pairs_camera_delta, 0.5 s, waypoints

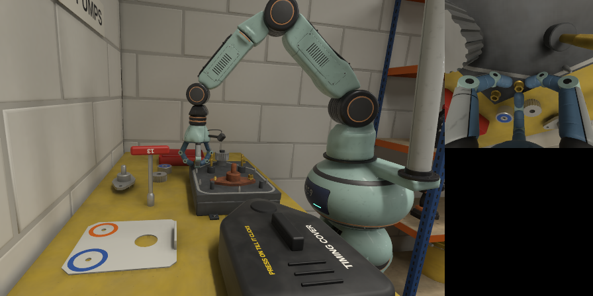R -93 65 888, -5 98 21, -75 10 -65, 24, tips 0 -21 133, 17 10 133, -17 10 132. Base. Camera 1161, 5 -98 -21

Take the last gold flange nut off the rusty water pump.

position x=+1 y=-15 z=-3 rotation rx=+0.0 ry=+0.2 rz=+0.0 grip=+4 thumb thumb_x=+0 thumb_y=-2 thumb_z=+0 index index_x=+3 index_y=+2 index_z=+0 middle middle_x=-2 middle_y=+1 middle_z=+0 | base forward=+0 left=+0 turn_left=+0.0
